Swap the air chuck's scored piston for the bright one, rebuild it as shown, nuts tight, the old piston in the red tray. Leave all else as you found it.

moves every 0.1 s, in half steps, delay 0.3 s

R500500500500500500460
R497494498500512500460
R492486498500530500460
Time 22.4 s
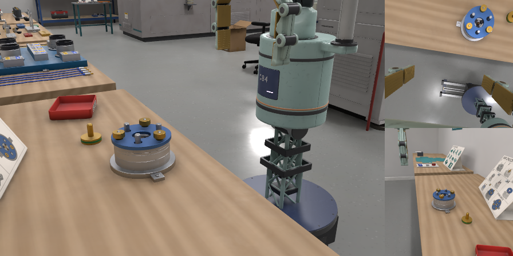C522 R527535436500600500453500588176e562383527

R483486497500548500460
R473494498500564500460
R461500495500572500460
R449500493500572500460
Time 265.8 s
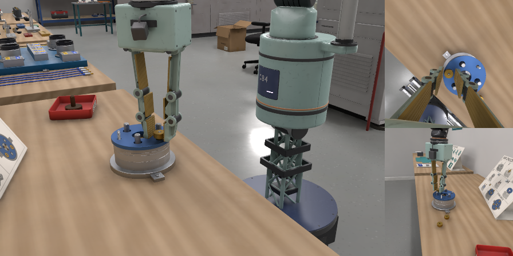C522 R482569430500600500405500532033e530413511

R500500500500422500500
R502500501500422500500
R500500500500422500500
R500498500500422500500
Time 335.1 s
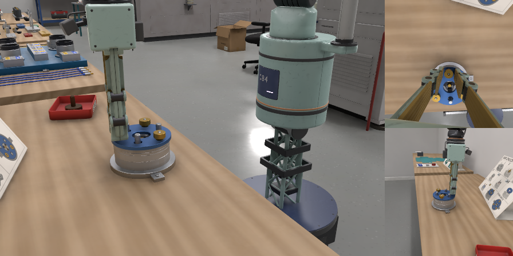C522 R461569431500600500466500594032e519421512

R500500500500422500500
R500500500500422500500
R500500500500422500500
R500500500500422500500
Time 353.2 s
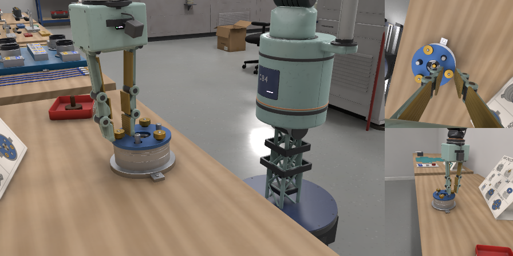C522 R461569431500600500427500431033e519421512

R500500500500422500500
R500500500500422500500
R500500500500422500500
R500500500500424500500
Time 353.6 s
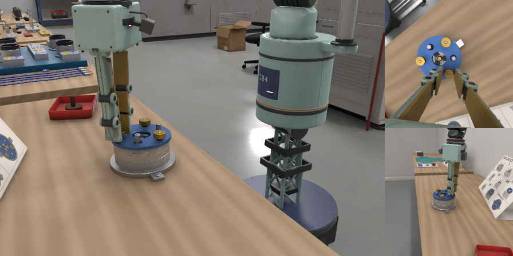C522 R461569431500600500480500402033e519421512

R500500500500450500500
R500500500500482500500
hold
R500500500500500500484
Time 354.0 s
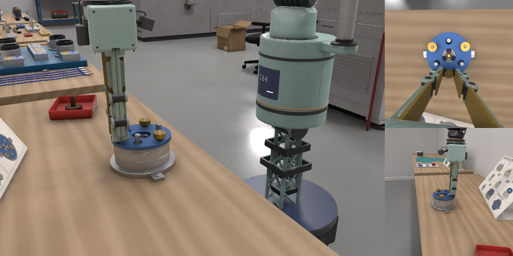C522 R461569431500600500539500408033e519421512

hold
hold
hold
hold
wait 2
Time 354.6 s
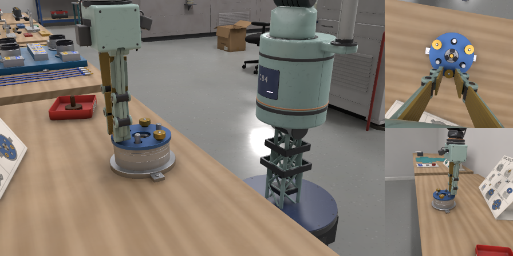C522 R461569431500600500546500411033e519421512

hold
R500500500500500500492
hold
hold
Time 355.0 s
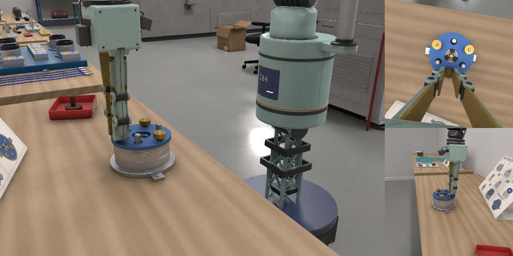C522 R461569431500600500546500411023e519421512

R500500500500534500500
R500500500500568500500
R500500500500578500500
R500500500500578500500
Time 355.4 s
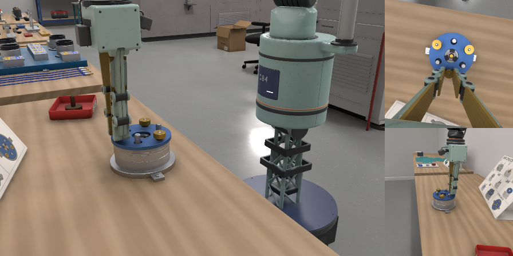C522 R461569431500600500543500410023e519421512

R500500500500578500500
R500500500500580500500
R500500500500578500500
R500500500500578500500
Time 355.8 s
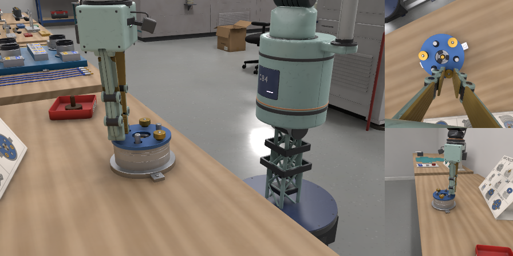C522 R461569431500600500485500401023e519421512

R500500500500578500500
R500500500500578500500
R500500500500578500500
R500500500500578500500
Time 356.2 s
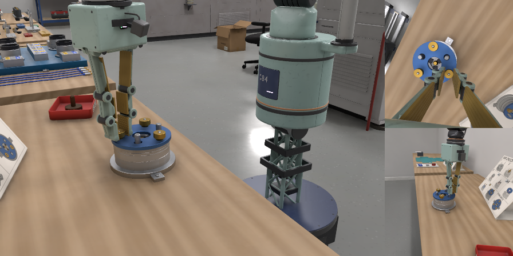C522 R461569431500600500431500428023e519421512

R500500500500580500500
R500500500500578500500
R500500500500578500500
R500500500500578500500
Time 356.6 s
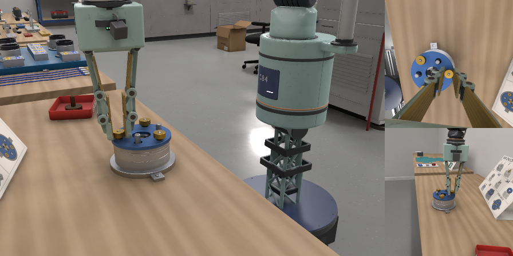C522 R461569431500600500404500473023e519421512

R500500500500578500500
R500500500500578500500
R500500500500578500500
R500500500500578500500
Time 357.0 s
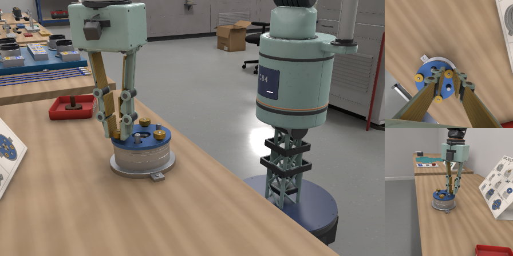C522 R461569431500600500406500533023e519421512

R500500500500580500500
R500500500500580500500
R500500500500578500500
R500500500500578500500
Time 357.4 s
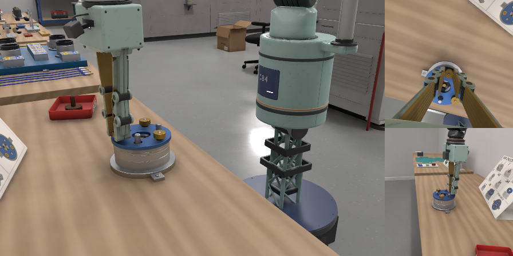C522 R461569431500600500448500585023e519421512

R500500500500578500500
R500500500500578500500
R500500500500578500500
R500500500500578500500
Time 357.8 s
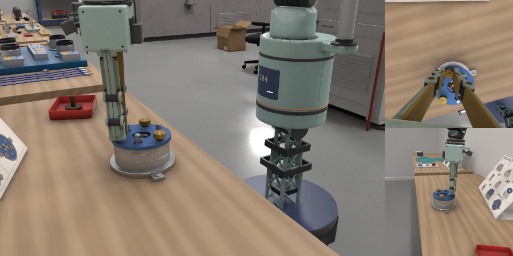C522 R461569431500600500506500600023e519421512

R500500500500578500500
R500500500500578500500
R500500500500578500500
R500500500500578500500
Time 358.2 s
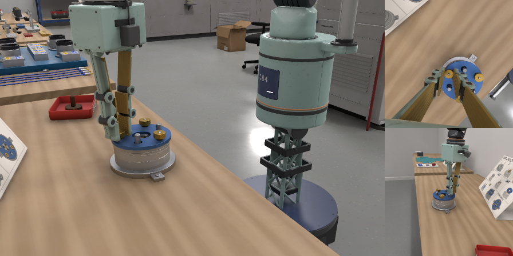C522 R461569431500600500562500579023e519421512

R500500500500578500500
R500500500500580500500
R500500500500576500510
R500500500500548500500
